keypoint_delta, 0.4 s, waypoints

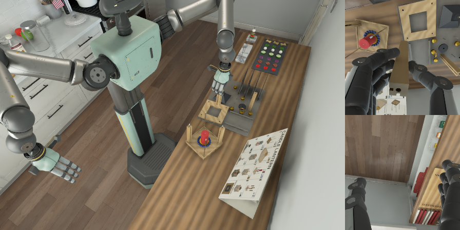R -497 765 322, 0 100 -1, 97 0 -24, 126, tips 0 -75 145, 23 74 147, 0 74 147, -23 74 147. L 220 861 819, -1 100 -2, 69 2 73, 18, tips 0 17 144, 23 -14 146, 0 -19 147, -23 -13 145. Base. Camera 1188, -5 80 60, 100 6 0

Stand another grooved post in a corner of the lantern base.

R499500499501501501501500501m500500500r500500500 L432461434488499486505500511t500496498i500500500m500507498r500500500 B500500500
